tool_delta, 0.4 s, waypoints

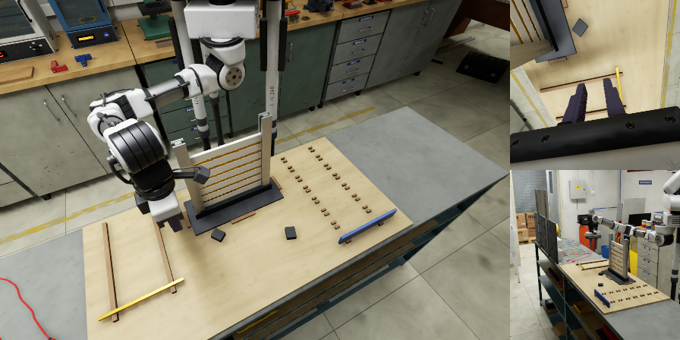R -185 489 282, 0 100 0, 45 0 -89, 26. Base. Camera 695, -1 75 66, 100 2 0

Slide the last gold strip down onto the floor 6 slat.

R383555598499499500500
